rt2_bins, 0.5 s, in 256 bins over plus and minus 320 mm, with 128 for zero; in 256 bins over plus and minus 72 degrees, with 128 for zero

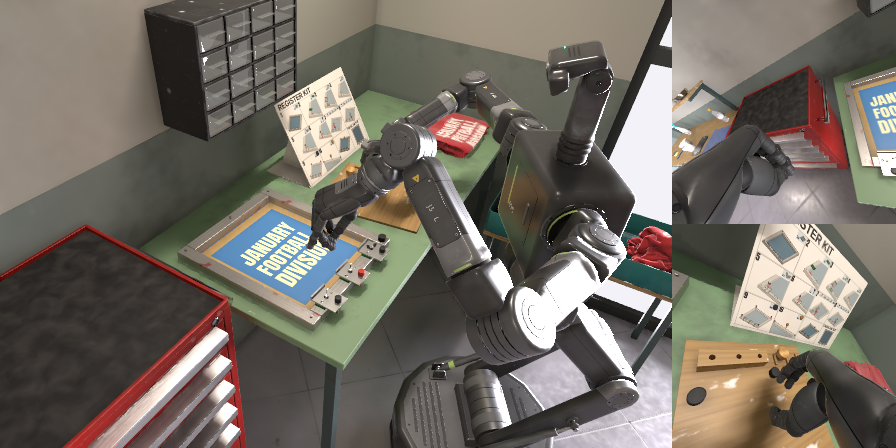R 384 -461 91, 0 1 -100, 47 -88 0, 33, tips 15 23 124, 24 71 126, 6 70 125, -10 40 66, -21 39 60. L 503 247 402, 0 0 -100, -100 0 0, 0, tips 13 -49 121, 21 -45 123, 5 -50 125, -12 -51 122, -28 -88 110. Base. Camera 515 948 975, -1 -79 -61, -100 -2 5

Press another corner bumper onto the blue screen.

0 132 95 121 128 128 86 167 128 128 128 128 128 128 128 128 128 128 128 128 128 128 128 128 128 128 128 128 128 253 128 128 128 128 128 128 128 128 128 128 128 128 128 128 128 128 128 128
